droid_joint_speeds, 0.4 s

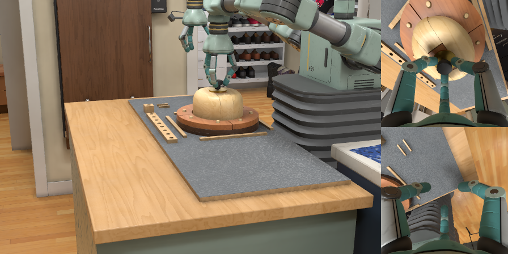R joints 128 61 -107 105 -114 127 -33, 424 -359 201, 0 0 -100, -86 -51 0, 59, tips 0 -38 139, 33 19 139, -33 19 139. L joints 115 13 -99 96 -99 103 -138, 453 3 150, 0 1 -100, -99 10 0, 31, tips 0 23 147, 21 -12 146, -21 -12 146. Torso joints 277. Base. Camera 975 1565 479, -26 -93 -28, -96 27 0

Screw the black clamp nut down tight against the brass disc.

[0.00, 0.00, 0.00, 0.00, 0.00, 0.00, 0.00, 0.58, 0.000, 0.000, 0.000, 0.000, 0.000, 0.000, 0.000, 0.000, 0.000, -0.08, 0.01, 0.11, -0.01, -0.12, 0.13, 2.03, 0.72, 0.000, 0.010, 0.000, 0.006, -0.004, 0.001, -0.006, -0.004, 0.001, 0.001, 0.000, 0.000, 0.000]
